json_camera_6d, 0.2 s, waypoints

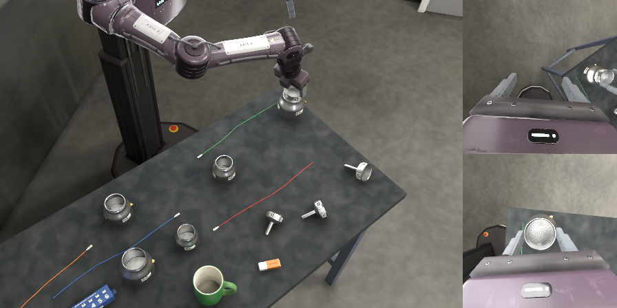R 217 -228 1517, 21 35 91, 75 54 -38, 66. L 221 -543 1623, 26 70 66, 0 69 -73, 95. Base. Camera 1201, 2 -59 -80
{"right": {"position": [0.217, -0.228, 1.517], "rotation": [0.628, -0.764, 0.150, 0.749, 0.541, -0.381], "gripper": 0.066}, "left": {"position": [0.221, -0.543, 1.623], "rotation": [0.965, -0.188, -0.183, -0.004, 0.687, -0.727], "gripper": 0.095}, "base": [0.000, 0.000, 0.000]}

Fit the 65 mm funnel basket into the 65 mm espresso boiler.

{"right": {"position": [0.217, -0.223, 1.524], "rotation": [0.628, -0.765, 0.144, 0.749, 0.543, -0.379], "gripper": 0.056}, "left": {"position": [0.221, -0.543, 1.623], "rotation": [0.965, -0.188, -0.183, -0.004, 0.687, -0.727], "gripper": 0.095}, "base": [0.000, 0.000, 0.000]}
